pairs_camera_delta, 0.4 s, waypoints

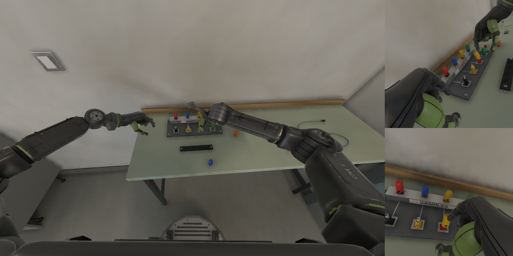R 42 -13 662, -31 59 75, 24 -72 66, 31, tips 15 15 124, 15 79 126, 7 43 74, -10 40 65, -22 39 59. L -214 6 640, 45 59 67, -58 76 -29, 22, tips 15 -21 124, 15 -73 125, 6 -44 74, -10 -40 66, -21 -39 60. Base. Camera 578, 0 -66 -75

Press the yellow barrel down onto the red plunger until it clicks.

R: position x=-1 y=-4 z=+11 rotation rx=+0.0 ry=+0.0 rz=+0.0 grip=-1 thumb thumb_x=+0 thumb_y=+0 thumb_z=+0 index index_x=+0 index_y=+1 index_z=+0 middle middle_x=+0 middle_y=+0 middle_z=+0 ring ring_x=+0 ring_y=+0 ring_z=+0 little little_x=+0 little_y=+0 little_z=+0 | L: position x=+0 y=+0 z=+0 thumb thumb_x=+0 thumb_y=+0 thumb_z=+0 index index_x=+0 index_y=+0 index_z=+0 middle middle_x=+0 middle_y=+0 middle_z=+0 ring ring_x=+0 ring_y=+0 ring_z=-1 little little_x=+0 little_y=+0 little_z=+0 | base forward=+0 left=+0 turn_left=+0.0
